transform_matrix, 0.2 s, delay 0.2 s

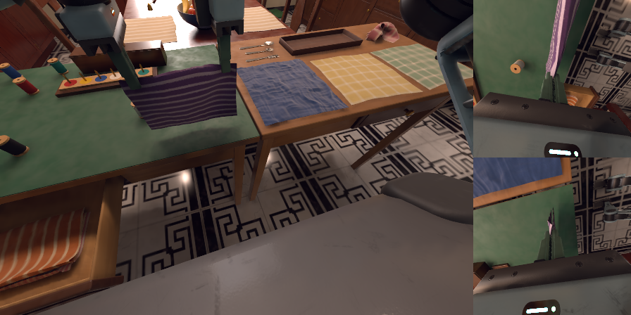R 585 -104 955, 0 0 -100, -100 1 0, 2. L 582 91 953, 0 1 -100, -100 0 0, 2. Base. Camera 226 -21 1140, 52 -16 -84, -30 -96 0
right matrix: -0.005 -1.000 -0.004 0.585 -1.000 0.005 0.002 -0.104 -0.002 0.004 -1.000 0.955; gripper: 0.002
left matrix: 0.001 -1.000 -0.001 0.582 -1.000 -0.001 0.010 0.091 -0.010 0.001 -1.000 0.953; gripper: 0.002
base: 0.000 0.000 0.000

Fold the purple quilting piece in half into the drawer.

right matrix: -0.005 -1.000 -0.009 0.551 -1.000 0.005 0.003 -0.104 -0.003 0.009 -1.000 0.956; gripper: 0.001
left matrix: 0.001 -1.000 -0.007 0.547 -1.000 -0.001 0.009 0.091 -0.009 0.007 -1.000 0.954; gripper: 0.000
